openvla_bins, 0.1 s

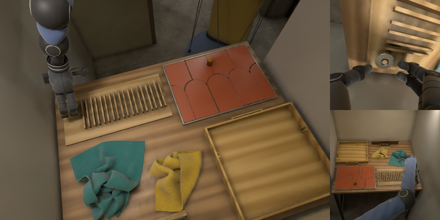R -369 -23 769, -23 62 75, 43 76 -49, 62, tips 0 -43 170, 15 42 172, -15 42 171. Base. Camera 711, -3 -43 -90

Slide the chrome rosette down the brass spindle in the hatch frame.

128 129 130 128 127 128 105 128 128 128 128 128 128 128 128 128 128 128 128
